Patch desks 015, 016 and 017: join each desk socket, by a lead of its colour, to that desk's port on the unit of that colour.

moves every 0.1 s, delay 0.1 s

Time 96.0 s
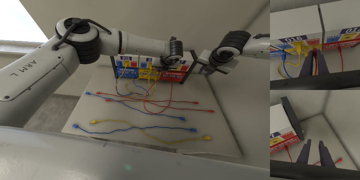C554 R601590347537583541575500434027e620514262 L541600365506583555599501488013e466526308

L500499505500500499500
L500499508
L500500508
L501500507
L501500506
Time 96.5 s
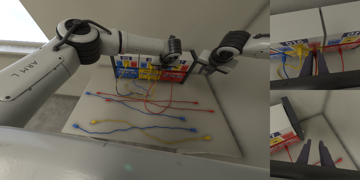C554 R601590347537583541575500434027e620514262 L541600368507583555599500488013e466527308

L501500507501500500500
R500500500500501500500 L501500508
L501499509
R500501501500500500500 L501499512
L501499514
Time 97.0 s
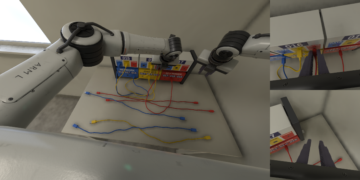C554 R601590348537583541574500433027e620514263 L541600371507584554599500488013e468528308

L500499512
L500499511
L500500506
L499500501
L499499500
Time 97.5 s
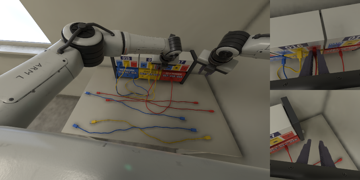C554 R601590348537583541574500433027e620514263 L541600371507584554599500488013e469528308

hold
hold
L500499500500499500514
hold
hold
hold
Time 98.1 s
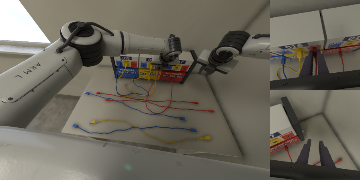C554 R601590348537583541574500433027e620514262 L541600371507583555599500488013e468528308

hold
hold
R500501499 L500500499
R498502496500502500500 L499494495
R495504492500504500500 L498487491500498500500
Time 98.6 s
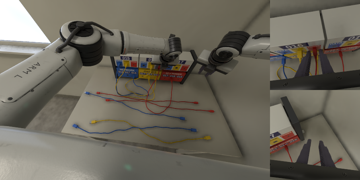C554 R601590347537583541574500433027e620514262 L541600370507583555599500488027e468527308

R493506489500506500500 L492483488500496500500
R492507487500507500500 L484483487500494500500
R491508485500507500500 L469489490500491500500
R490508484499507501500 L455496492500488500500
R489509482499508501500 L448499493501486500500
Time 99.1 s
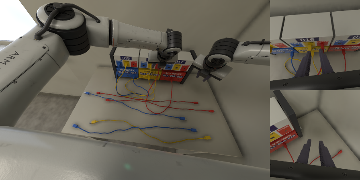C554 R597594341541583537567500425027e619515264 L533592365502583556600500498027e461520309

R488510481499509500500e494500508 L448500492501485500500
R488511480500510500500e493501509 L448500492500485501500
R488511480500511501500e493503509 L447499493500485501500
R488511480499510501500e491503510 L447499493500485500500
R488510479499510501500 L448500493500486500500
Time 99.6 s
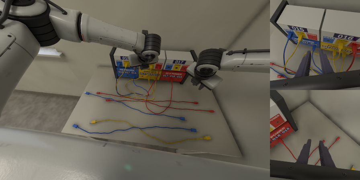C554 R590600330546584528550501414027e616516268 L502592360485581556596499527027e442515311

R488511478499510501500 L448500493500486501500
R488511480500510500500 L448498493500485501500
R487511480500510500500 L448499493500485501500
R487511479499510501500 L448502493500486501500
R488511480499510501500 L449505492500486501500
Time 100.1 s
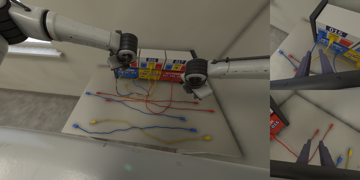C554 R583606318550585518533500406027e612519273 L473591357470581550585499552027e424513309

R489512480500510501500e492506508 L450509492500485501500
R489513480500510501500e492506508 L452515493500485501500
R489514480500510501500 L454521493500486501500
R490516481500510501500 L457527492500486501500
R491517482499510501500 L460531492500486501500
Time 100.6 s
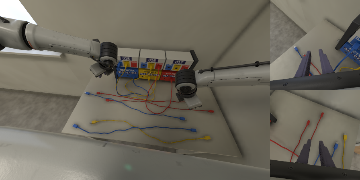C554 R577614307551586508514501401027e607524278 L446600352457581541568499573027e409517305

R493518484499510501500 L462533493501486501500
R494518486500509500500 L463534493501486501500
R497519488500509500500 L463534493500487501500
R499519491500508501500 L464534493500487500500
R500518494500507501500e502517498 L467531493500487500500
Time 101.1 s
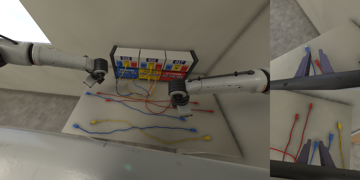C554 R574623299551586499497500400027e604532281 L427617349447580529548500587027e402527303

R501516497500506501500e505527494 L471528494500489501500
R502514498500506501500e507529491 L475523495501491501500e497510498
R503512498500505500500e505524492 L480518496501493500500
R502507500 L489510498500496500500
R501503500
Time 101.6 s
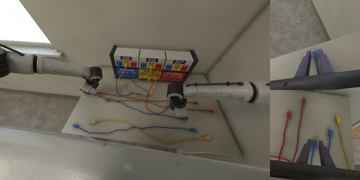C554 R575631297550586492485500401027e606544278 L410631346441579518529499596027e398534301

hold
hold
hold
hold
R500507500501503504500 L501507500500499500500
R500514499501505507500 L501514501500498500500
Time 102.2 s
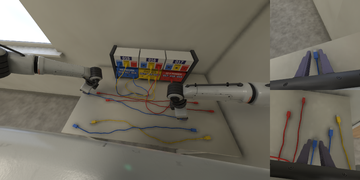C554 R575631297550586492485500401027e607545277 L410632345441579518529500596027e399534301

R500516499501504505500 L501515501
R500514500 L500513500
R500512500500500501500 L499511500
R500510500 L500509500
R500506500 L500505500
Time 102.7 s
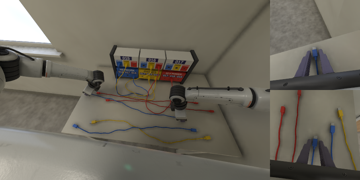C554 R575639297543590491480500402027e609548275 L411639346441579517527500596027e401539303

hold
hold
R500501500500500500482 L500501500500500500482
hold
hold
L500501501
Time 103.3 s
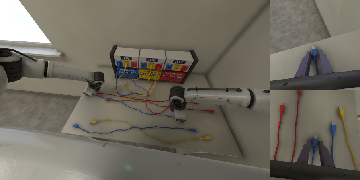C554 R575640297543590491480500402027e609549275 L411640346441579517527500596021e402539303

hold
hold
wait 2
R500494507500496500500 L502492500500504499500e491497495
R500486514500492500500 L505482499500509499500e484494491
R500478519500489500500 L509474499500512500500e486491492
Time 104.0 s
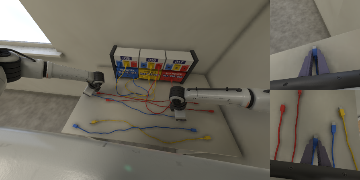C554 R575639298543590492482500402015e608548275 L411639345441579518529500596015e400539302

R500474523500487500500 L513471501500514501500e489485494
R500472526500485500500 L518471505500517501500
R499470528500484500500 L523472508500518500500
R496469529500483500500e497479505 L526473511500518500500
R492470530500483500500e495480506 L527474513500518500500
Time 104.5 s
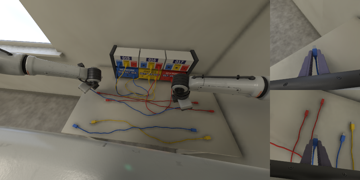C554 R575625311543590503508500400015e609539277 L420623347449579535556500583015e394531299

R486473530501483500500e491484508 L528475513500518500500
R481475530501483500500e489485510 L528475512500519500500
R477478528500483500500e485487511 L528474512500519500500e499492498
R472481527500483500500e483489512 L527474512500518500500e500486498
R469484526501483500500e481492512 L527475513500518500500
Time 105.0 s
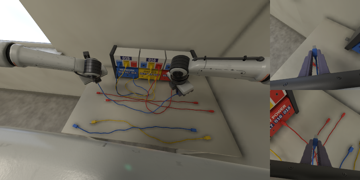C554 R566610327540590517540500408015e603530281 L435609354465579550582500558015e394524298

R468486524501483500500e481494511 L528475513500519500500
R467486524500483500500e479492511 L529476513500519500500
R466487524500483500500 L529477512500518500500
R466487524501483501500 L531480513500518499500
R467487524501483501500 L532487514500518499500
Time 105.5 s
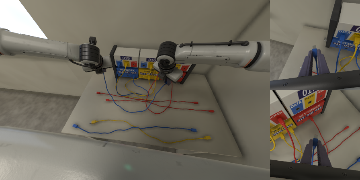C554 R550603340534590528565500424015e592526288 L449596360482579559596500529015e395516297

R467486524500482500500 L526508512501516500500
R466486524500482500500 L518530511501514500500
R466487524501483500500e479493506 L510543509500511500500
R466488524501483500500 L504547507500507499500
R467492524500483500500 L503546506500506499500e507521507
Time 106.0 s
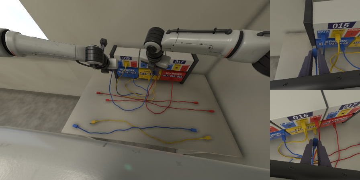C554 R532595353522590538586500450015e580523292 L463600367501579562600500499015e398520300

R470498524500484500500 L506543507500506500500
R478508520501485501500 L511534508500504500500
R487516515501487501500 L514526508500502500500
R493518510501490500500 L515518508
R497516507500492500500 L513513506500501500500
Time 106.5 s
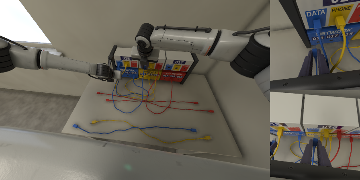C554 R516596366509590543598500480015e571527294 L468624371507579561599500489015e404532305

R499510504 L508507503
R500503501500499500500
hold
hold
L500500501
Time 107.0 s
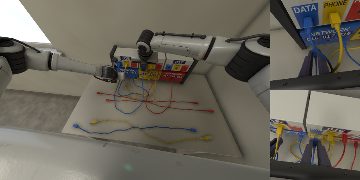C554 R515601368506590544599500487015e571530294 L472628373508579561599499488015e408534306

hold
R500500502 L500500502
R500501505500499500500 L500500504
R500502507 L500500506500500501500
R500501507 L500500506
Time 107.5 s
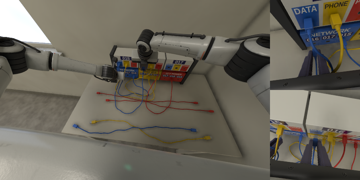C554 R515601369506590544599500488015e570530295 L472628374508579561599499488015e409534307

R500500506 L500500507
R501499507 L501500507
R501500508 L501500508
R502500510 L501499510
R502500513 L501500513
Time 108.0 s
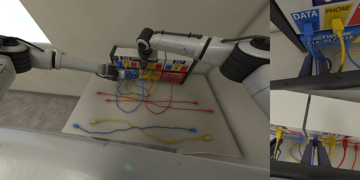C554 R515601373505590543599500488015e568531295 L472628378507579561599500488015e411534308

R502501515 L501500516
R502501517 L501500516
hold
R501501510 L500500511
R501501502 L500500502
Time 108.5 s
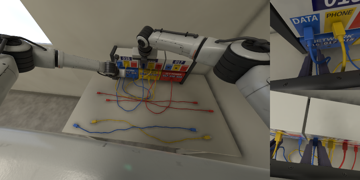C553 R515601376505591541599500488015e565532296 L472628380507580559599500488015e413534309

R500501500502500501500 L499500498
R500500499
hold
L499499498500499500500
hold
hold
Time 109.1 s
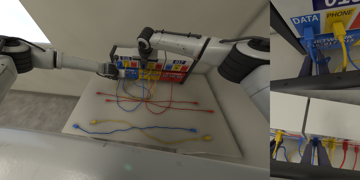C554 R515601374505590543599500488015e567531295 L472628379507579561599500488015e411535307

hold
hold
R500500498
hold
hold
L500499499500500500500
hold
hold
hold
L500499500
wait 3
R500500498499500500512 L500500500500500500512
hold
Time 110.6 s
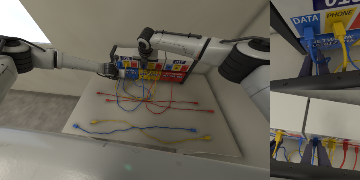C554 R515601374505590544599501488015e568531295 L472628379508579561599500488015e411535308

hold
hold
R500498499 L500498498
R499493497500501500500 L499493493
R500487494500502500500 L498485488
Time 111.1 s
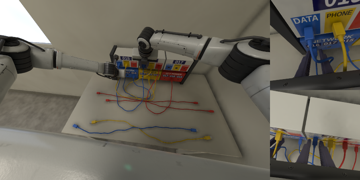C554 R515600373505590543599501488027e568531295 L472627379508579561599500488027e411535307

R502482490500503500500 L497477485500499500500
R507482487500505500500 L498470484499498500500
R520488484501510499500 L498460485497496501500
R531494483501514499500 L498453485496495501500
R537497482501515500500e525491494 L498450485496494500500
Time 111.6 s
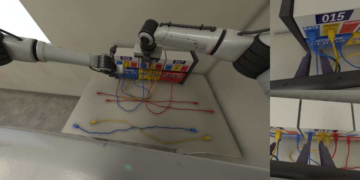C554 R521593367511589544597500476027e574527294 L471610371505580560600500492027e405526305

R537498481501516500500 L494453485496493500500
R537499481501517499500 L487463487497490500500
R537500481501516499500 L480476490498486500500e496485494
R538502481500516499500 L476490494499483500500e497490496
R538505481500516499500 L474501495499481500500
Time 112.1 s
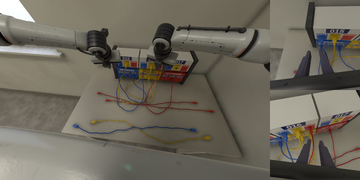C554 R542592356524588541585501447027e587524290 L464591364494583555599500512027e401514301

R536508483501516499500 L476511493499481500500
R535511483501516498500 L478516492499481500500
R535514483500517498500e515504492 L481519492499481500500
R534517484500517499500e513506493 L483520492499481500500
R533520485500516499500e511509494 L484521491499482500500
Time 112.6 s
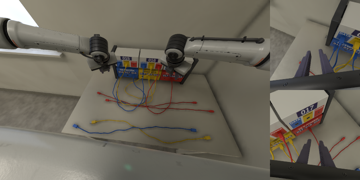C554 R562598346538587532564500423027e598526285 L452598360475584548589500547027e402516302

R532522485500516498500e512511493 L486521491499482499500
R531523485501516498500e510512494 L486522491499481499500
R531523485501516499500e510511494 L487522491500481500500
R531524485500516499500 L487523490500482500500
R531523486500516498500 L487522490499482499500
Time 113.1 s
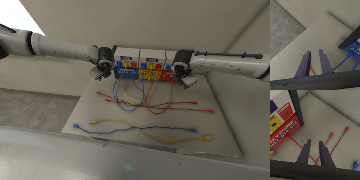C554 R580610338548586520538500407027e604531281 L444610355460585535566500575027e406522305

R531523486500516498500 L487522491499482499500
R531523485500516498500 L487522491500482499500
R531523485500516499500 L487522491500482499500
R530522486500515499500e506508494 L487522491500482499500
R527520488500514498500 L488521491500483499500
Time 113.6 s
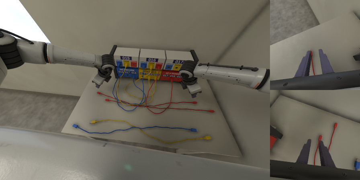C554 R597623330554584504508500400027e609539277 L436622350452586519536500593027e409530307

R524518489500513498500 L489519492500485499500
R520516491500510499500 L491515494500487499500
R515512493501508500500 L494512496500490500500
R508506496 L497507498500495500500
R503501499500501500500
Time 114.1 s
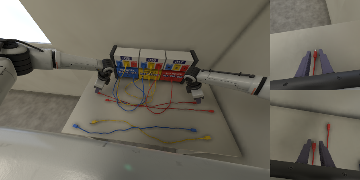C554 R608632325555583493487500401027e611543274 L431632346450586506512500599027e410536307

R500499500
hold
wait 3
R500500501
hold
hold
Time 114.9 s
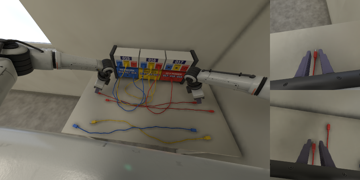C554 R608631325555583493487500401027e611543274 L431632346450586506512500599027e410537307

R499501500
R496507501500497499500 L500503499499504498500
R494513501500494499500 L501506499499509497500
R494515501500495500500 L501509499499512496500
R496514501 L502510499499513496500
R499512501500499500500 L502512500499509497500
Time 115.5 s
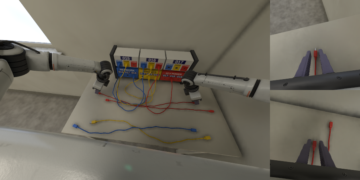C554 R606636325556583496493500400027e609546275 L432634346455588511524500597027e406537305

R500510500 L501513500499505498500
L500512500
R500502500 L500509499
L501505500
hold
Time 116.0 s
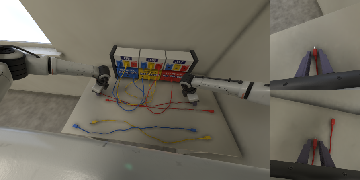C554 R606640325556583496494500400027e608548275 L432640346459590514533500595027e405539305

hold
R500502500500500500481 L500501500500500500481
hold
hold
hold
hold
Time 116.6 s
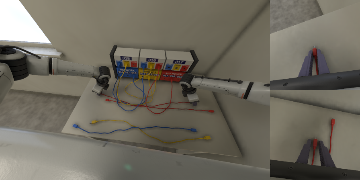C554 R606640325556582497494500400027e608548276 L432640346459590514533500595013e405539305

hold
hold
hold
R499497499500495500500 L502491499500504500500
R498492499500491500500e508490496 L504480498500508500500e494484497
R497486499500488500500 L506471497500511500500
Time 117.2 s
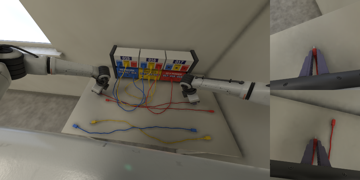C554 R605639325556583500499500400013e609548275 L433638345459590516537500593013e404538304

R495485500499485500500 L508467497500512500500
R494484503499484500500 L511463498500514500500
R492484505500483500500 L514461499499516500500
R491486509500482500500 L519462501499516500500
R490489512500482500500 L524464504500516501500
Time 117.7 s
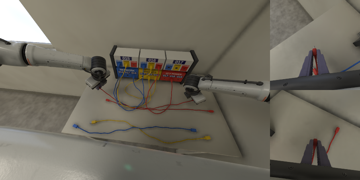C554 R602631327554583516529500404013e614541271 L439618344466590526560500580013e399527301

R490493514500482500500e503491498 L529469508500517501500
R490496515500481500500e502491499 L532473511500517500500
R490497517500481500500 L535478514500516500500
R490497517500482500500 L537482516500516500500
R490497517500482501500 L538484517500517499500
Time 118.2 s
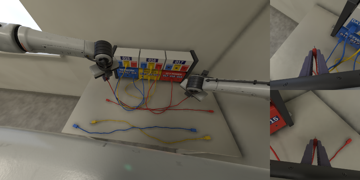C554 R597628334546582532558499419013e617537270 L454604349474590535581500559013e404519304

R489497516500481501500 L538486517500517499500
R489497516500481500500 L538487518500517500500
R490497516500482500500 L539488518500517500500e523493507
R490497517501482500500 L539487518500517499500
R490498517501482500500e502495498 L538487518501517499500
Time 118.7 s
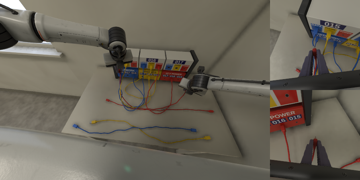C554 R590626344530583547585500447013e619535267 L478595359488590541596501527013e416516308

R491499517500482500500e502493498 L537493518501516499500
R491500518500482500500e501496499 L534501518500516500500
R492502519500484500500e498497503 L526509516500514500500
R492504521500486500500 L516516512501512499500
R493504521500489501500 L509517509501510499500
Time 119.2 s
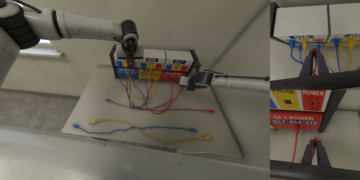C554 R586626353515582555597499475013e619533267 L494594368499590543600501500013e427517311

R495505517500492501500 L504515506500508500500
R498504509500495500500 L502509503
R499501503
L500500499
R500500500
